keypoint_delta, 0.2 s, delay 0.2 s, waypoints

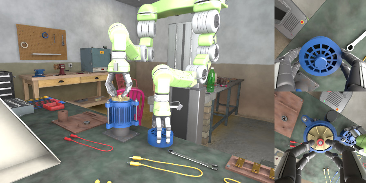R -79 154 775, 0 100 0, 98 0 -18, 28, tips 18 -22 146, 18 22 147, -18 22 147, -18 -22 147. L 102 321 718, 0 100 0, 7 0 -100, 95, tips 19 57 147, 18 -55 147, -18 -55 147, -18 56 147. Base. Camera 356, 0 18 98, 100 -1 0

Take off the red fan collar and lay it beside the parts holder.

R500500500514500498486500502t500507500i500491500m500491500r500509500 L500500500500500495499500504t500503500i500497500m500497500r500502500 B499500500
